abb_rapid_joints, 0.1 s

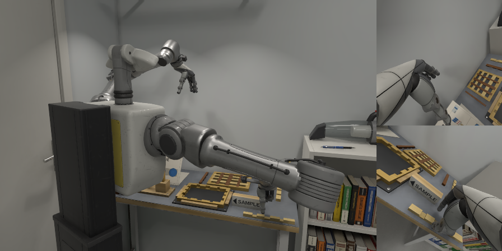R joints 8 82 -25 120 -120 41 -159, 467 -343 52, 4 1 -100, 93 38 4, 19, tips 15 26 134, 17 75 135, 7 47 80, -11 43 71. L joints 99 65 -52 122 86 -100 78, 571 152 501, 0 0 -100, -100 0 0, 104, tips 9 10 133, 25 -112 135, 6 -113 135, -11 -113 131. Torso joints 695. Base. Camera -499 -770 602, 74 64 -20, 65 -76 -1
T_ROB_R: MoveAbsJ [7.7,82.2,-25.5,120.0,-119.7,40.9,-158.7], vmax, fine, tool0;
T_ROB_R: g_MoveTo 18.5;
T_ROB_R: Set_thumb [14.6,26.3,134.3];
T_ROB_R: Set_index [16.5,75.1,135.5];
T_ROB_R: Set_middle [6.6,47.1,80.3];
T_ROB_R: Set_ring [-10.9,43.3,71.4];
T_ROB_L: MoveAbsJ [99.0,64.7,-52.3,121.7,86.1,-100.1,77.9], vmax, fine, tool0;
T_ROB_L: g_MoveTo 103.7;
T_ROB_L: Set_thumb [8.8,10.0,133.1];
T_ROB_L: Set_index [24.9,-112.4,134.9];
T_ROB_L: Set_middle [6.5,-112.6,135.3];
T_ROB_L: Set_ring [-11.3,-113.2,131.3];
Set_torso [694.6];
Set_base [0.0,0.0,0.0];

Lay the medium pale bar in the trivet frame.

T_ROB_R: MoveAbsJ [7.6,81.9,-25.6,119.9,-120.1,40.8,-158.7], vmax, fine, tool0;
T_ROB_R: g_MoveTo 18.4;
T_ROB_R: Set_thumb [14.0,26.2,134.3];
T_ROB_R: Set_index [16.1,75.3,135.0];
T_ROB_R: Set_middle [6.6,47.8,80.4];
T_ROB_R: Set_ring [-10.9,43.4,71.3];
Set_base [0.2,0.1,0.0];
